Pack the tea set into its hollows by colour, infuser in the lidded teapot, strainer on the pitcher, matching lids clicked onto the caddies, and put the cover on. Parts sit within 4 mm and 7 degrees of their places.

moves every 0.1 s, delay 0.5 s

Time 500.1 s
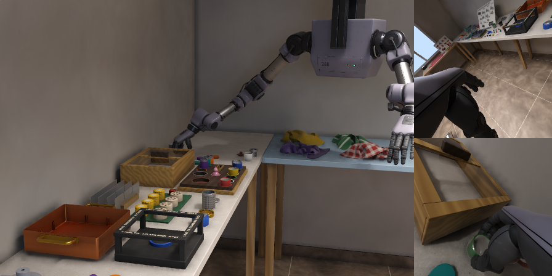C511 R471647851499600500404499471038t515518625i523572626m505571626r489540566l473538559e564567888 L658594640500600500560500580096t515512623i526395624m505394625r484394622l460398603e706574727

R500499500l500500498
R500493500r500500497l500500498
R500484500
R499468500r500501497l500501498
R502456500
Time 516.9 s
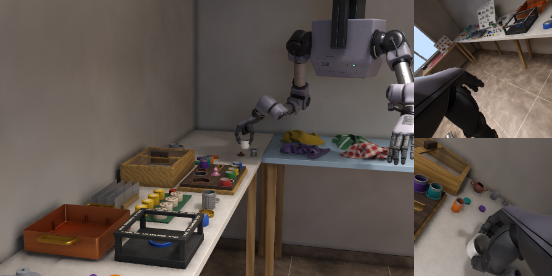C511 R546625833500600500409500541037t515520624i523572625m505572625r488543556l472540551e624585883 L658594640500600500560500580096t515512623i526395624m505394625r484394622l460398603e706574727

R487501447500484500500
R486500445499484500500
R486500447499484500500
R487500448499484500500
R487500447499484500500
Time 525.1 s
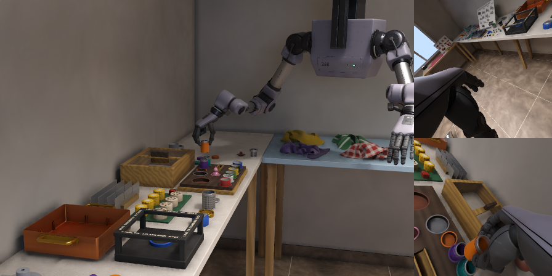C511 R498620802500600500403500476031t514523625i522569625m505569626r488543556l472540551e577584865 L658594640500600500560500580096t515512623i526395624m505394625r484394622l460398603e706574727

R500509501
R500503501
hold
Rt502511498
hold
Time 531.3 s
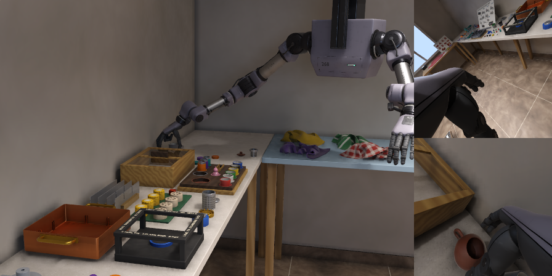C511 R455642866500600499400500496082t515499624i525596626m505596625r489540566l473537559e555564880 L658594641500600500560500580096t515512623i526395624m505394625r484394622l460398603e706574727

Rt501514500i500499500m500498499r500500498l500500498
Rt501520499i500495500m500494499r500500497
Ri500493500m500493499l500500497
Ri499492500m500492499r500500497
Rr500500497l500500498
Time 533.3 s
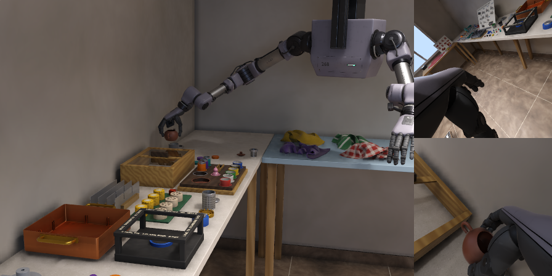C511 R460618854499600500400499496067t515506624i524588625m505588625r488542556l472539552e553549896 L658594640500600500560500580096t515512623i526395624m505394625r484394622l460398603e706574727

R519501446
R519500448
R518500449
R518500448
R519500447
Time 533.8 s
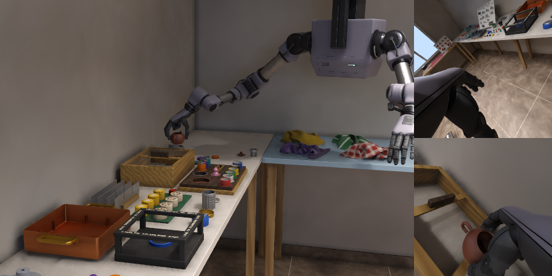C511 R470618823500600500400500497067t515506624i524588625m505588625r488543555l472540551e559568879 L658594640500600500560500580096t515512623i526395624m505394625r484394622l460398603e706574727

R519500448
R518501448
R518500447
R519500448
R519500448
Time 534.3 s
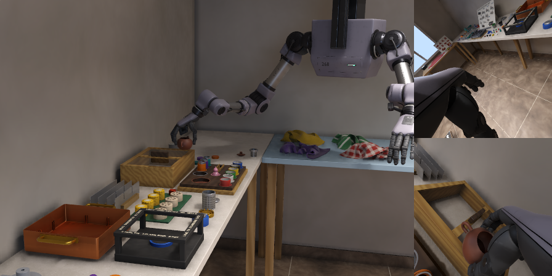C511 R479618798500600500400500496067t515506624i524588625m505588625r488543555l472540551e566581852 L658594640500600500560500580096t515512623i526395624m505394625r484394622l460398603e706574727

R518502448
R518505449
R516515456
R513527464
R508538479
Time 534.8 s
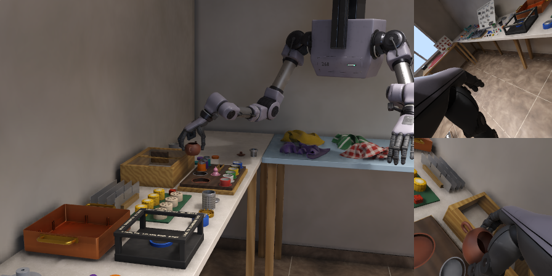C511 R489618771500600500400500496067t515506624i524588625m505588625r488543555l472540551e575582825 L658594640500600500560500580096t515512623i526395624m505394625r484394622l460398603e706574727

R503541493
R500536501
R499521502
R498510501
hold
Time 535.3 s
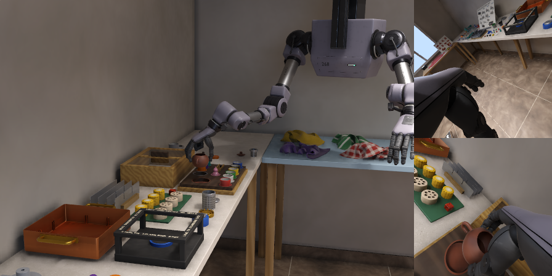C511 R496631750500600501400500496067t515506624i524588625m505588625r488543555l472540551e580577808 L658594640500600500560500580096t515512623i526395624m505394625r484394622l460398603e706574727

hold
hold
hold
R500500500500501500500
R500501500
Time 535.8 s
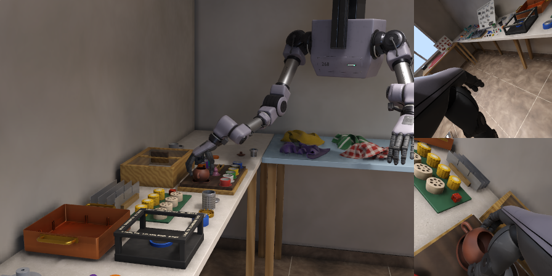C511 R496639750500600500400500496067t515506624i524588625m505588625r488543555l472540551e579576807 L658594640500600500560500580096t515512623i526395624m505394625r484394622l460398603e706574727

R500503499500501500500
R500505500
R500505500
R500506500
R500505500
R500505500
R500506500
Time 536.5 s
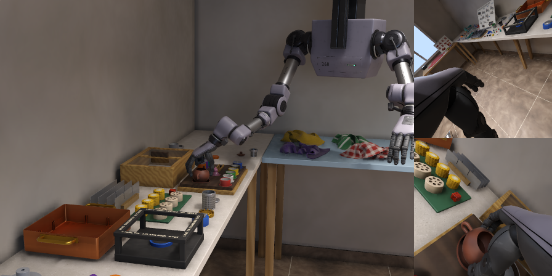C511 R496640750500600500400500498067t515506624i524588625m505588625r488543555l472540551e579575807 L658594640500600500560500580096t515512623i526395624m505394625r484394622l460398603e706574727

R500504500
hold
R500500500t503517500m500492500
hold
hold
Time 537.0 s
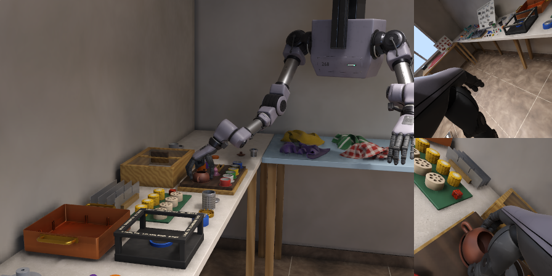C511 R496644750500600500400500498067t514506624i524588625m505588625r488543555l472540551e578575806 L658594640500600500560500580096t515512623i526395624m505394625r484394622l460398603e706574727

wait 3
Rt501510500i500495501m500495500
R500499500t500502500i500499500m500499500
Rt500499500i500501500m500501500
hold
Rt500499500i500501500m500501500
R500499500i500501500m500501500
R500493500t500496500i500504500m500504500
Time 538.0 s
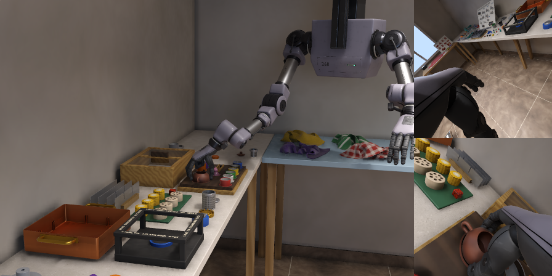C511 R496643750500600500400500498068t515506624i524588625m505589626r488543555l472540551e578575806 L658594640500600500560500580096t515512623i526395624m505394625r484394622l460398603e706574727

R500484500t500495500i501506500m500505500r500498504l500499503
R500470500i500504500r500499505l500499504
R499460503m500501500r500500506l500499504
R493460517500503500500r500499506l500499505
R487469534500506500500
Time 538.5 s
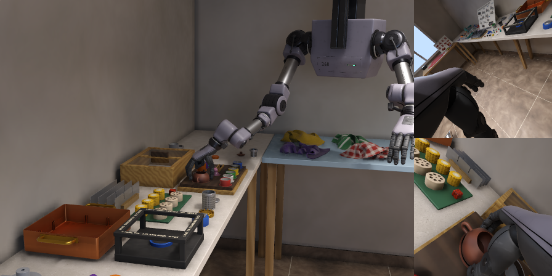C511 R496641750500600500400500498075t515502624i525592625m505592626r488543555l472540551e578575806 L658594640500600500560500580096t515512623i526395624m505394625r484394622l460398603e706574727

R482481548501508499500r500498504l500499503
R480490553501509499500
R479495553500510500500
R480496553500510500500
R480497554500510500500
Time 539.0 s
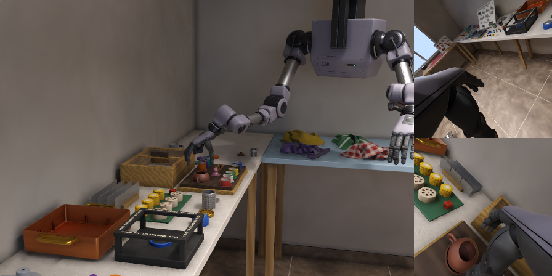C511 R493624760499600500400499503081t515499624i525595625m505595626r489541564l473538558e579579813 L658594640500600500560500580096t515512623i526395624m505394625r484394622l460398603e706574727

R479497553500509500500
R479499554501509500500
R479500554501510500500
R481503551500510500500
R483507544500508500500
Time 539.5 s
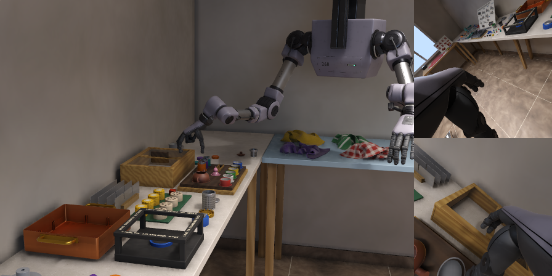C511 R482621787500600500402500521081t515499624i525595625m505595626r489540566l473538559e571582832 L658594640500600500560500580096t515512623i526395624m505394625r484394622l460398603e706574727

R489511530500505500500
R495513515
R498509504500501500500
hold
hold
